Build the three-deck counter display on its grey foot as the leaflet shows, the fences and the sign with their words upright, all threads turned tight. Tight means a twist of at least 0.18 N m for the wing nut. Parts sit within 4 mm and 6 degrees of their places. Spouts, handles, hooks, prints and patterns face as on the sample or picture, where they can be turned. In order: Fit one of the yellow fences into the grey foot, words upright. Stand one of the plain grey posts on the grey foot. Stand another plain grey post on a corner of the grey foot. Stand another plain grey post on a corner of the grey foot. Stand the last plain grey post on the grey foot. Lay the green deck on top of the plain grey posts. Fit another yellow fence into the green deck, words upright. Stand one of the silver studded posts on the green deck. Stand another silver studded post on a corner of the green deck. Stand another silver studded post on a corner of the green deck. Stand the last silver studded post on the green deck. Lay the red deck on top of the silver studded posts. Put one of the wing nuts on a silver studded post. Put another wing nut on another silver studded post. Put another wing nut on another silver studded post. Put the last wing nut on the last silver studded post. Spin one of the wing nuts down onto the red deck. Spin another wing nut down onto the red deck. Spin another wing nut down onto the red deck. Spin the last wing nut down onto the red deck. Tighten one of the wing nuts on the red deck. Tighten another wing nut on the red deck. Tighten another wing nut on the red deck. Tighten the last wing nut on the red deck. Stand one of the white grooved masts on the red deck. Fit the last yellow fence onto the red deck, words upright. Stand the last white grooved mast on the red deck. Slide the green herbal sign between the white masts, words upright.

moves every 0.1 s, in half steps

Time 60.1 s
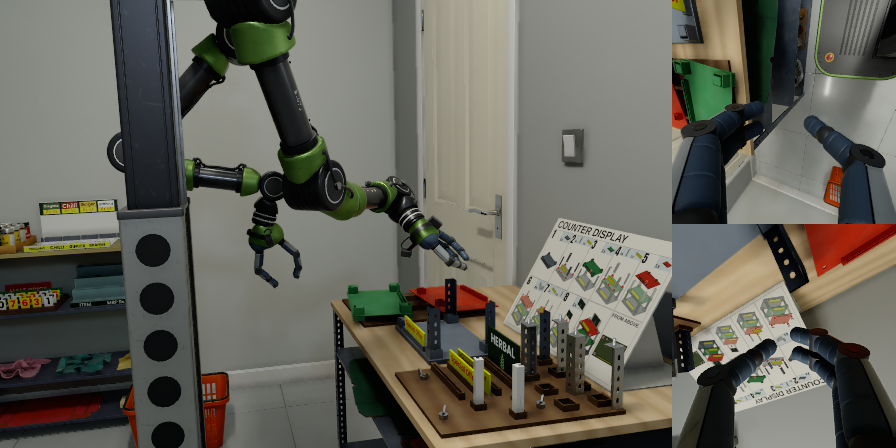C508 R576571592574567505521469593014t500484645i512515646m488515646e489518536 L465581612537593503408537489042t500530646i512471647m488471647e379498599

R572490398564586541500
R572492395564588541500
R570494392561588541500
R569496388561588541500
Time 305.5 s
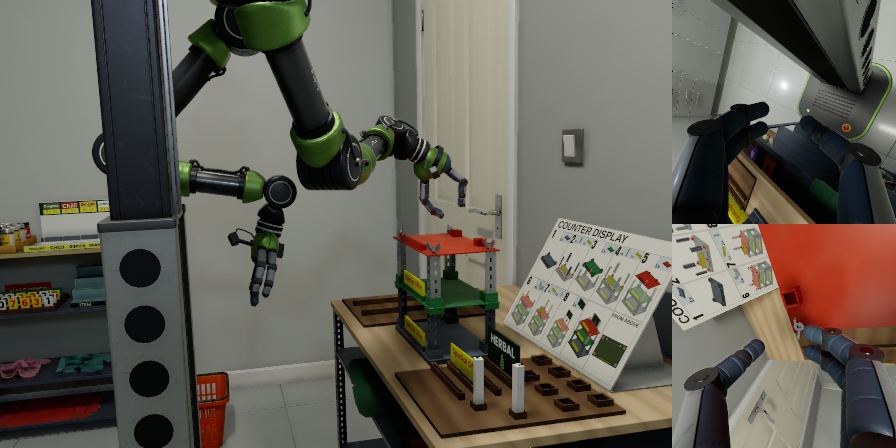C508 R569537600539591517408537513048t500467646i512531647m488532647e497506515 L456574547490574433463560571032t500525645i512476647m488476646e386498560

R508488455570580533500t500488499
R506494454570584533500i500506499
R505498452569586534500
R505500452566586534500t500499500
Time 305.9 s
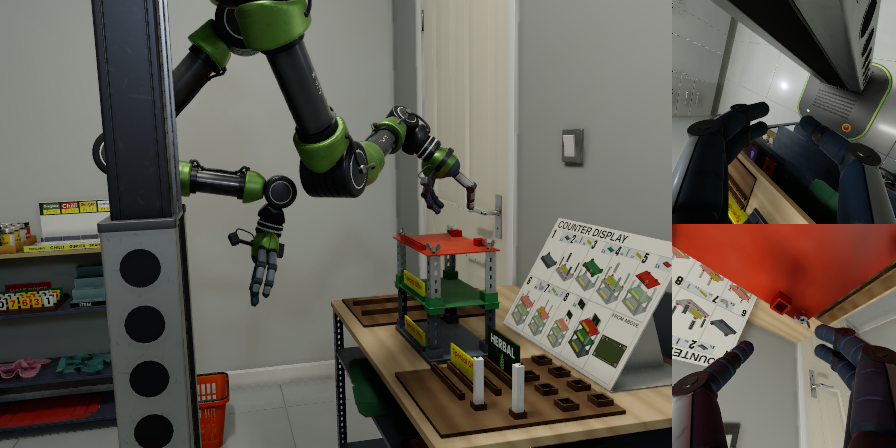C508 R570536593534586537424503564064t500459645i512540646m488540647e498509510 L456574547490574433463560571032t500525645i512476647m488476646e386498560

R505504452564588535500 L503498497503496500500t500505500i500495500m500495500
R504504451563588537500 L514492502504482502500
R504506451563590537500 L532486505507464502500
R503506449561590538500 L553478509510442502500
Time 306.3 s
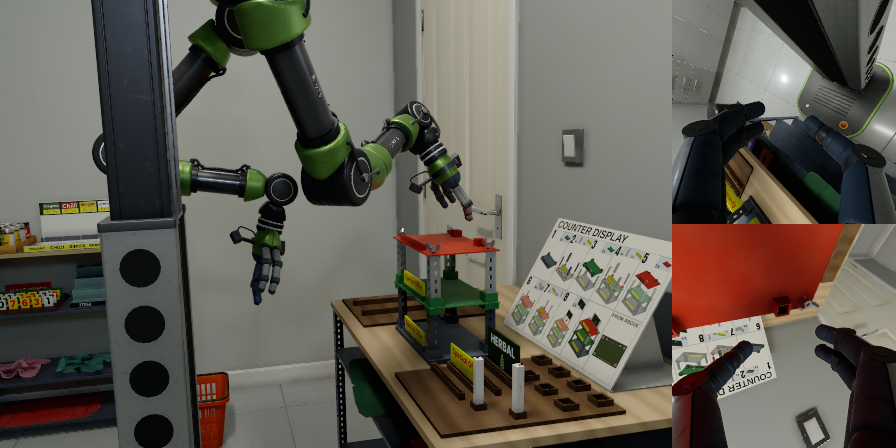C508 R571537586540577549468461587065t500458645i512540646m488540647e499512504 L460573547498575434453558567041t500530645i512472647m488471646e387498559

R503506446560590542500 L571470512514422504500i500499500
R503506446558590543500 L586464518512406506500
R501506448556590544500 L597460522511398507500
R501506448554590544500 L603458525505394506500
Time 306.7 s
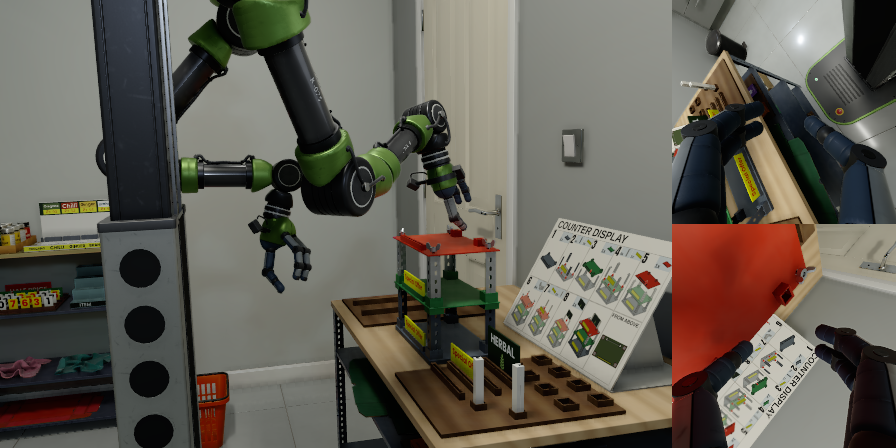C508 R572538577549571551525432569065t500458645i512540646m488540647e500515497 L475567551528580447423552537042t500530645i512471647m488471646e389500555

R501504448553592547500 L605456526502392509500
R500504446552592548500 L607456527496392508500
R500504446550592549500 L609456527493394511500
R500502446549590551500 L609456527488396510500
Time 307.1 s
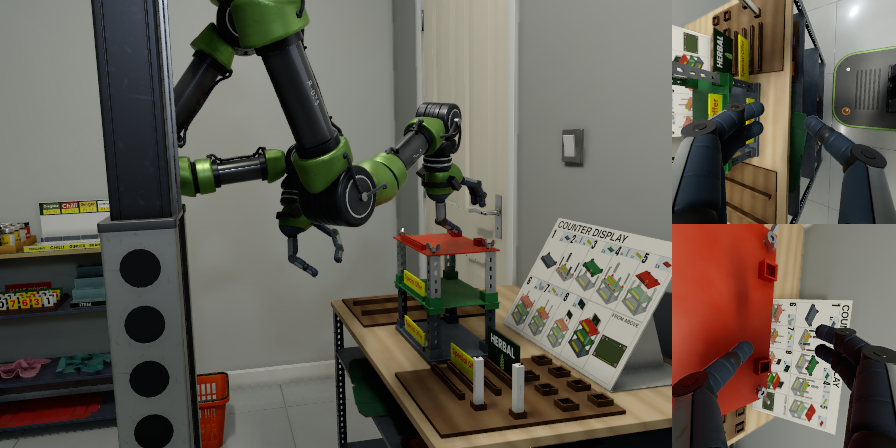C508 R572539568555571544570432522065t500458645i512540646m488540647e499519489 L494560556550582471413547483042t500530645i512471647m488471646e396506557

R499500447547590552500 L612454528484398513500
R499500447547592555500 L612454530480398514500
R499500447545592556500 L613456532477400516500
R499502447544590557500 L613456532471400518500
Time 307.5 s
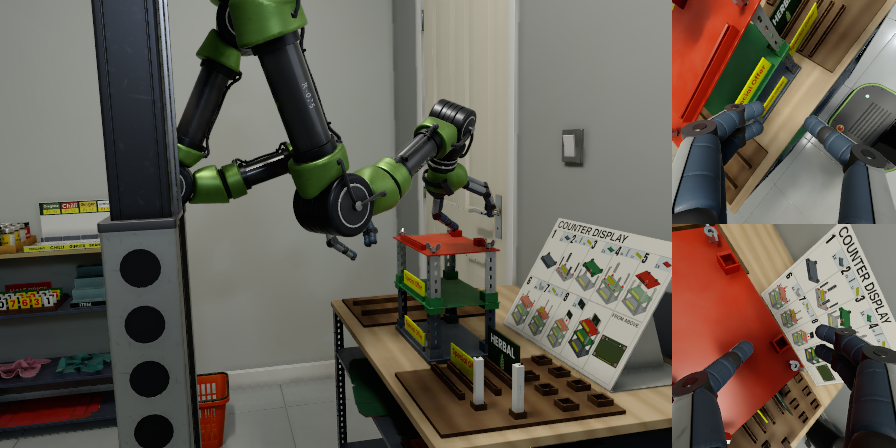C508 R572539560553577535583459463065t500458645i512540646m488540647e497521482 L514552562554584493436536432042t500530645i512471647m488471646e410516561

R499502447544590557500 L616456532468400521500
R499502447542590559500 L616456535464400526500
R499502447542590561500 L615458538461402529500
R498504450540588563500 L615460541458406534500
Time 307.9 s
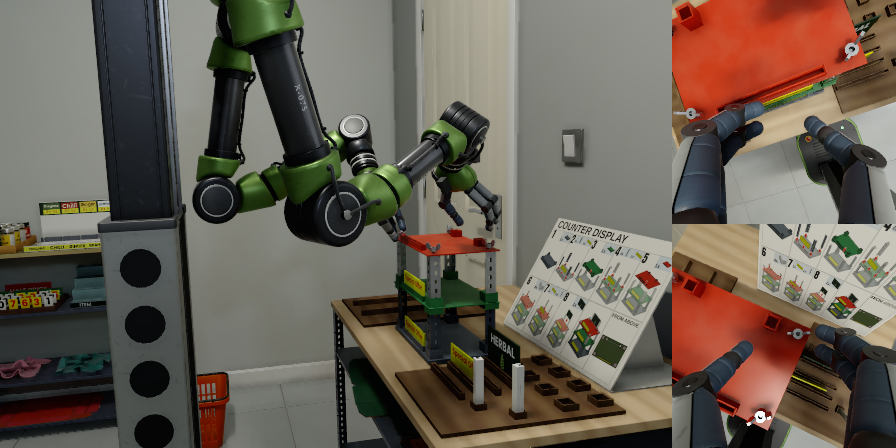C508 R572540551541586530558500419065t500458645i512540646m488540647e494524475 L534546568541591503482511402042t500530645i512471647m488471646e434525565

R498506450539586564500 L614466542455408536500
R498510450538584567500 L612472543454410542500
R500514452538582567500 L604486542456418544500
R499524454539578564500 L587508535460432540500
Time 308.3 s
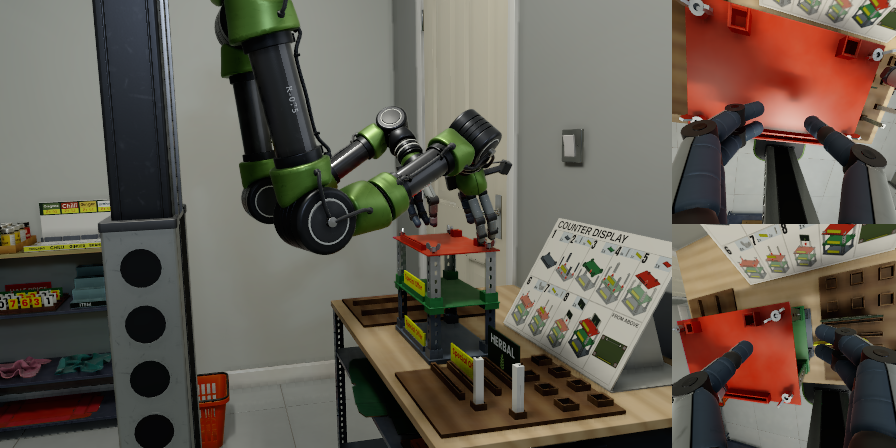C508 R572542543522591534507534406065t500458645i512540646m488540647e489525469 L553542575517598493532487406042t500530645i512471647m488471646e460527571

R500534462531566555500 L563528527471450531500
R499544473522546536500 L533542512483470517500
R496544485511524520500 L511540504
R497530493505510506500 L498528501498496501500
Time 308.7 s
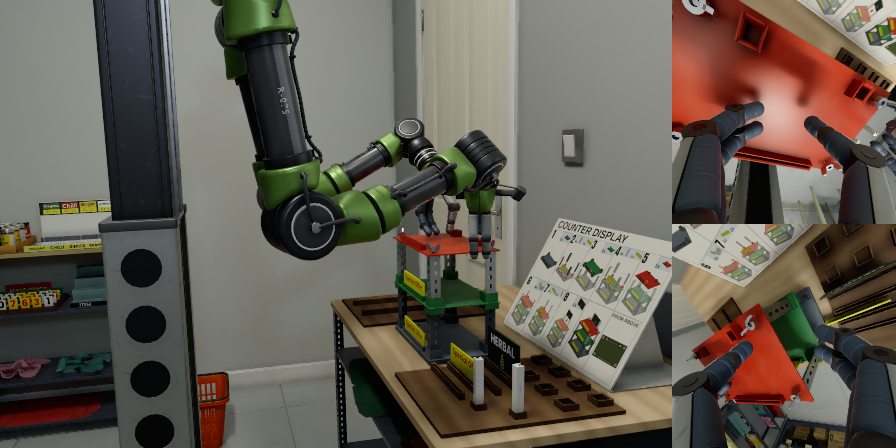C508 R572549539512590542475543413065t500458645i512540646m488540647e484526466 L559548577509598484550482415042t500530645i512471647m488471646e468526574

hold
L497504500
R499500498500500500500
hold
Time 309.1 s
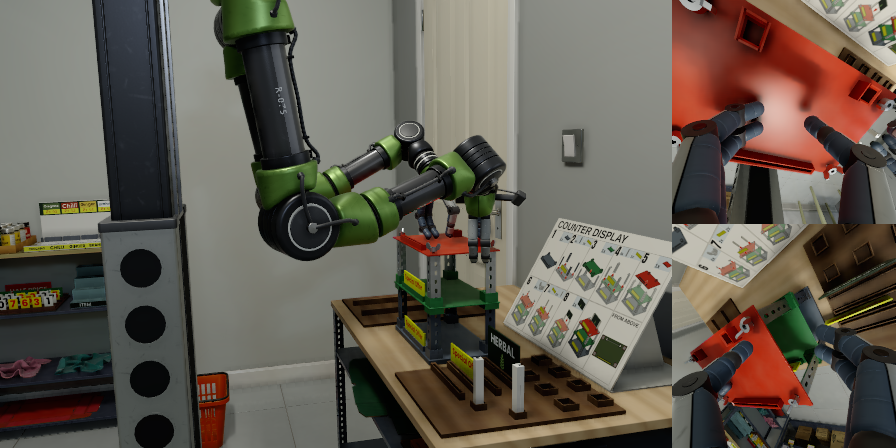C508 R572551539512590542474544414065t500458645i512540646m488540647e483526465 L559550577508598485550483415042t500530645i512471647m488471646e468526574

R497498500
hold
hold
L496496495
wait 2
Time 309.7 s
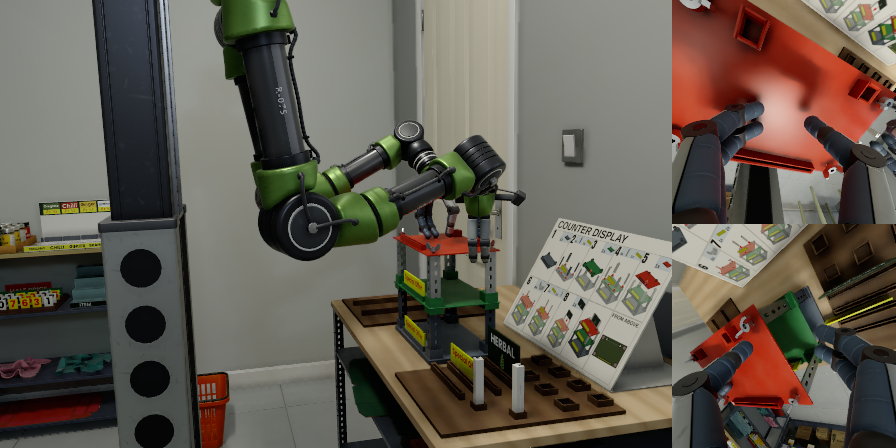C508 R572550539512590542474544414065t500458645i512540646m488540647e483526465 L558549577508598485550483415042t500530645i512471647m488471646e468526574

hold
hold
L497502500
L497508500
L497514500
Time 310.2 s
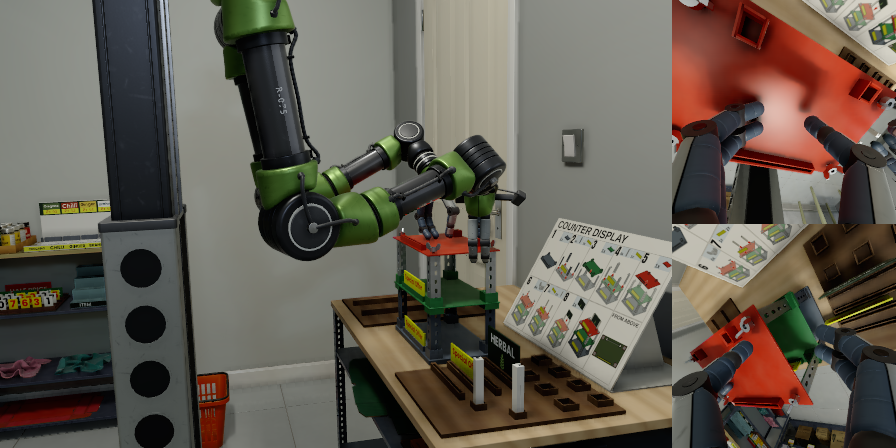C508 R572550539512590542474544414065t500458645i512540646m488540647e483526465 L558550577508598485550483415042t500530645i512471647m488471646e467526574

L499516498
L499518498
L499520498
L499520498i500497501
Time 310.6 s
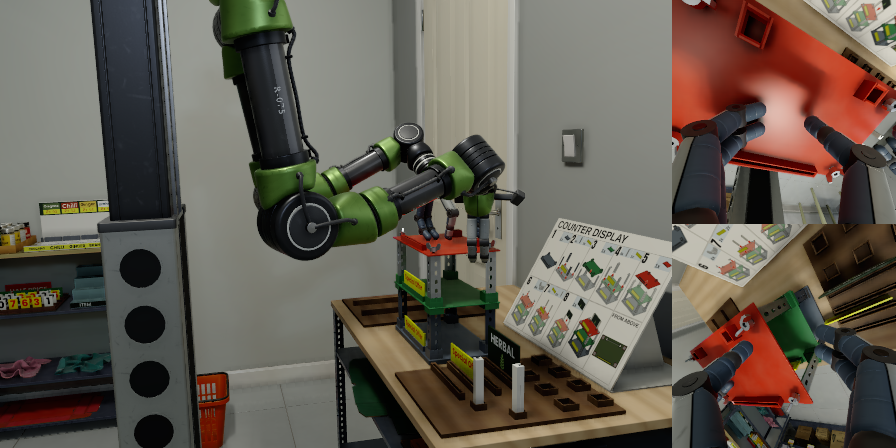C508 R571550539512590542474544414065t500458645i512540646m488540647e483526465 L558551577509599486550483415040t500530645i512474645m488473645e467526574

L500520497m500497502
L500520497i500495502
Li500494503m500496503
Lm500495503
Li500493503m500494504
Li500492504
Lm500493504
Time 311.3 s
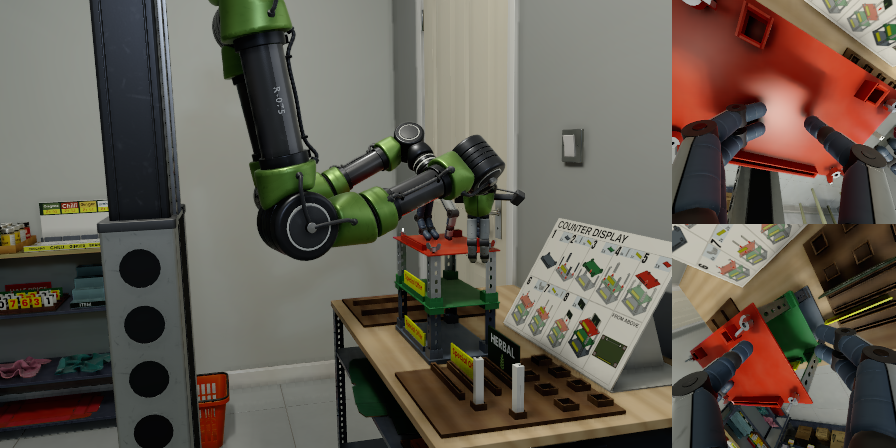C508 R571550538512590542474544414065t500458645i512540646m488540647e483526465 L558551577508599486550484415040t500530645i512474645m488473645e468526574

R503502500 L500522497i500491503
R504508502 L500524497i500491503
R507514502 L500526497i500491503m500493503
R505520503 Li500490503m500492503
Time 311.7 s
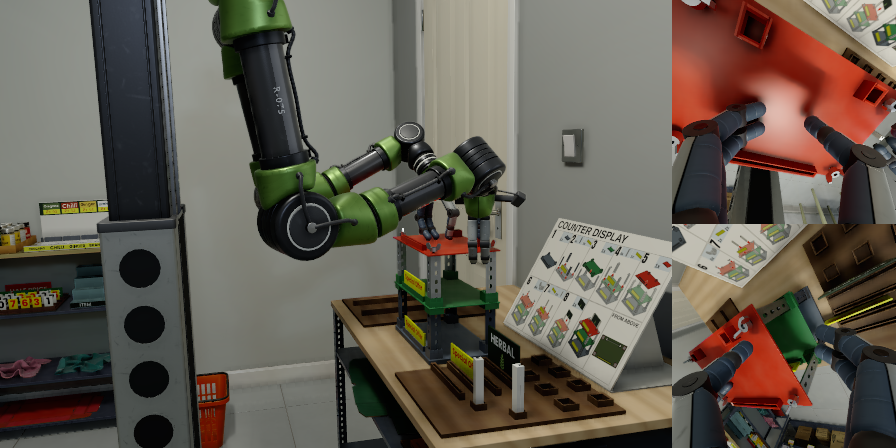C508 R572551538512590542474544414065t500458645i512540646m488540647e484526465 L558551577508599487550484415040t500530645i512473646m488473646e468526574

R504522502
R503524503 Li500489503
R501522502 L499526498m500491504
R501516502 Li500489503
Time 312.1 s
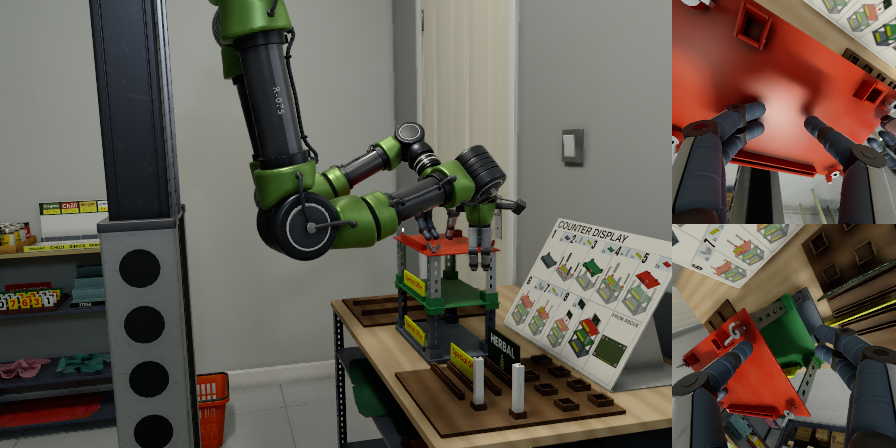C508 R572555539512590542474544414065t500458645i512540646m488540647e483526465 L558551577508599487550484415041t500530645i512473646m488472646e468526574

Li500489503
L499526498i500489503
Li500488502m500491503
hold
Lm500491503
L497526500
Lm500491503
R504500505 Li500488502
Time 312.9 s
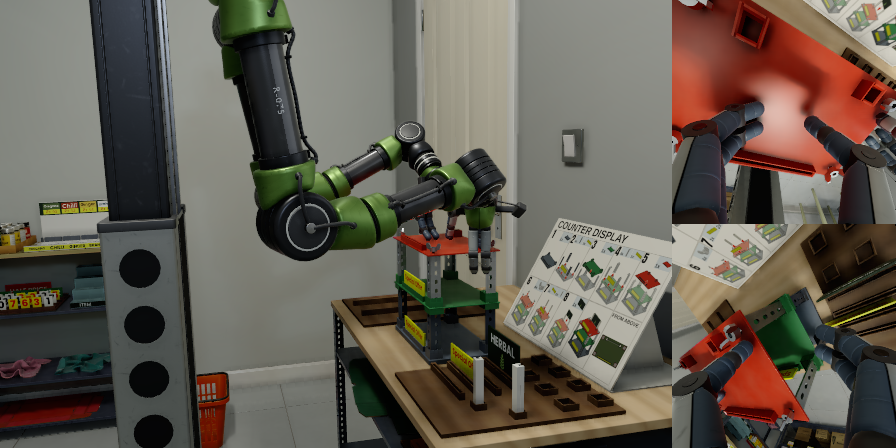C508 R572556539512590542474544414065t500458645i512540646m488540647e483526465 L558551577508599487550485415042t500530645i512472647m488471647e468526574

hold
hold
hold
R500502516
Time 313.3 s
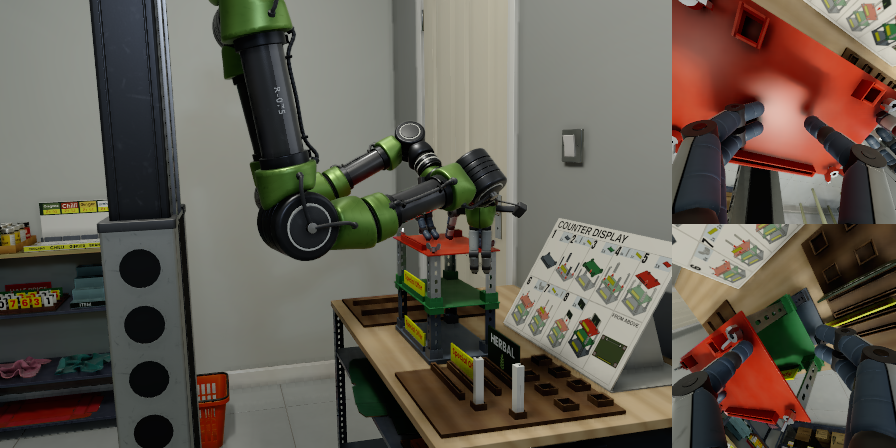C508 R572556539512590542474544414065t500458645i512540646m488540647e484526465 L558550577508599487550484415042t500530645i512471647m488471647e468526574

R501502530
R510500541
R521500539
R535500528 Li500488502
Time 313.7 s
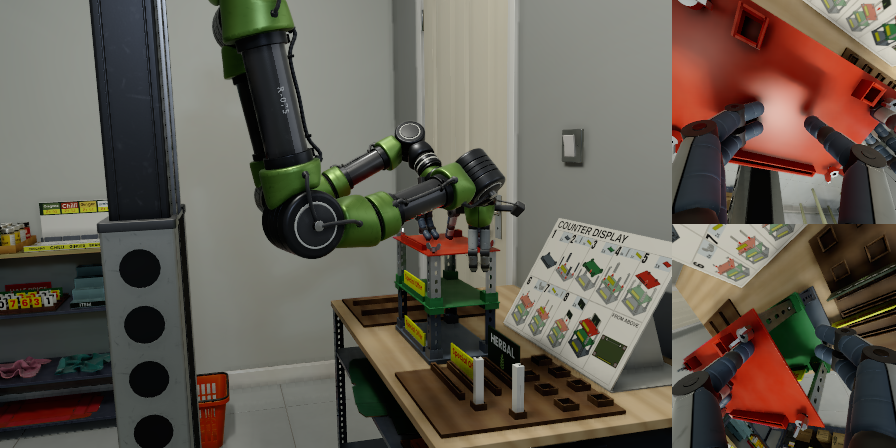C508 R573556543512590542474544414064t500460645i512540646m488540647e486526467 L558550577508599487550484415042t500530645i512471647m488471647e468526574

R546500512
R547500491t500498500 L497526500
R540500473t500498500 Li500487502
R524500460t500498500
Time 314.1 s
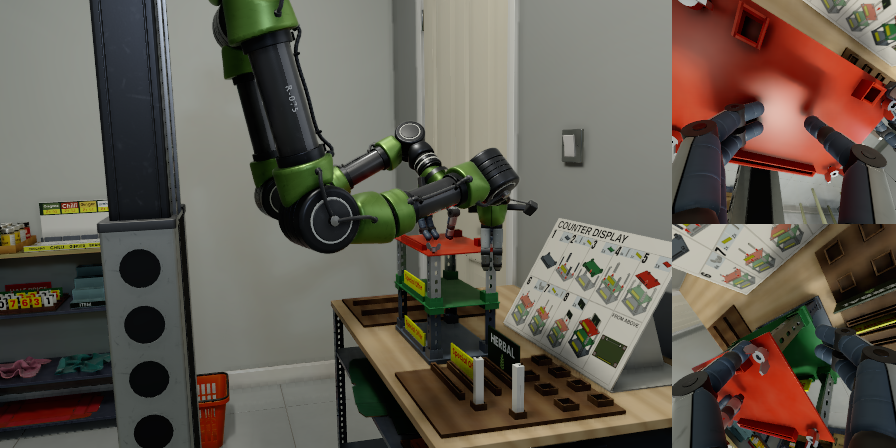C508 R580556544512590542474544414066t500458645i512540646m488540647e492525469 L558550577508599487550484415042t500530645i512471647m488471647e468526574

R506502454
R485502459500500500500t500501500
R468500467
R457500485t500503500
